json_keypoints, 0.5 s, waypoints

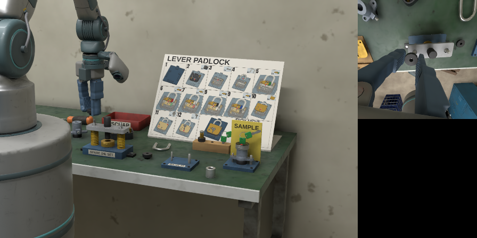R 485 123 131, 0 0 -100, -15 -99 0, 28. Base. Camera -743 -943 518, 82 51 -25, 53 -85 1
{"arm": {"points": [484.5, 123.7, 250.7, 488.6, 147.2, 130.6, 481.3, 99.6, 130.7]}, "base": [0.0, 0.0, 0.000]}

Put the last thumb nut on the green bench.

{"arm": {"points": [463.5, 162.1, 243.3, 473.5, 181.1, 123.3, 452.7, 143.1, 123.4]}, "base": [0.0, 0.1, 0.000]}
